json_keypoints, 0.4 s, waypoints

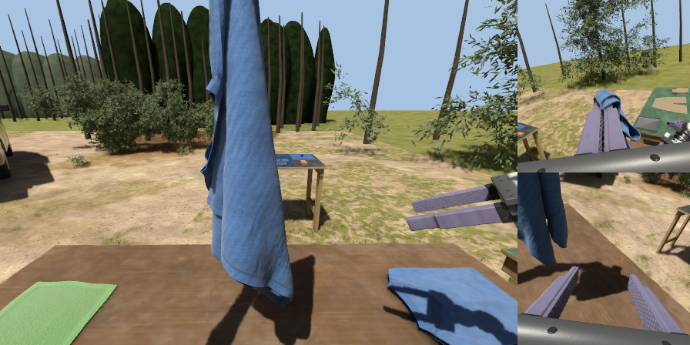R 554 -317 1206, 55 67 -50, 77 -63 0, 80. L 549 53 1691, 51 -86 -3, -86 -51 0, 3. Base. Head 0 17. Camera 164 0 1414, 95 0 -30, 0 -100 0
{"right": {"points": [488.5, -397.4, 1266.3, 515.3, -285.4, 1205.9, 593.1, -348.9, 1206.1]}, "left": {"points": [487.7, 155.6, 1694.4, 539.7, 46.9, 1690.5, 559.1, 58.5, 1690.6]}, "base": [0.0, 0.0, 0.000], "head": [0.000, 0.302]}

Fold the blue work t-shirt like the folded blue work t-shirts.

{"right": {"points": [488.4, -397.4, 1266.4, 515.2, -285.4, 1205.9, 593.0, -348.9, 1206.2]}, "left": {"points": [487.6, 155.6, 1694.6, 540.8, 47.6, 1691.0, 557.9, 57.9, 1691.1]}}
